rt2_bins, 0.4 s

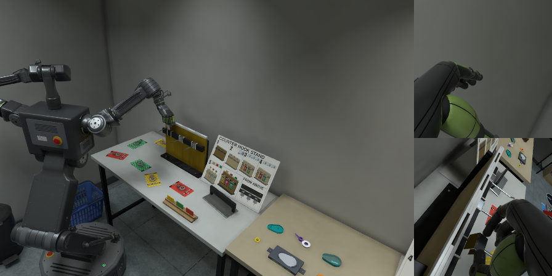R 434 -457 1022, -1 0 -100, -52 -86 0, 12, tips 18 28 107, 18 64 108, 6 45 62, -10 43 56, -22 41 51. L 427 331 1273, 83 -22 -51, -43 -83 -35, 96, tips 15 12 123, 21 -106 124, 4 -106 125, -13 -107 122, -28 -104 102. Base. Camera -1150 -951 1829, 87 13 -47, 18 -98 5

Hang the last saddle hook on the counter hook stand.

0 131 127 120 135 141 130 255 128 128 128 128 128 128 128 128 128 128 128 128 128 128 128 128 128 128 128 128 128 0 128 128 128 128 128 128 128 128 128 128 128 128 128 128 128 128 128 128
